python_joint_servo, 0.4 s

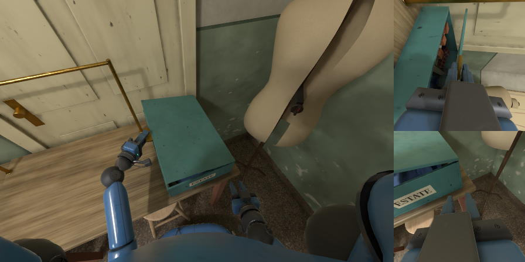R joints -28 -55 140 -43 -37 52, 304 -198 77, 86 0 -51, 0 -100 0, 30. L joints 12 -13 124 54 -46 31, 539 184 183, 91 -39 -14, 7 -21 98, 15. Torso joints 633. Base. Head -6 53. Camera 105 -7 751, 60 -6 -79, -10 -100 0
right.servo_j([-0.494, -0.962, 2.436, -0.755, -0.638, 0.911])
right.gripper.move(0.030)
left.servo_j([0.214, -0.233, 2.172, 0.935, -0.795, 0.546])
left.gripper.move(0.015)
torso.move(0.633)
base.move(0.000, 0.000, 0.000)
head.move(-0.099, 0.918)

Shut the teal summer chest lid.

right.servo_j([-0.494, -0.962, 2.435, -0.756, -0.637, 0.912])
left.servo_j([0.247, -0.256, 2.059, 1.163, -0.728, 0.363])
left.gripper.move(0.014)
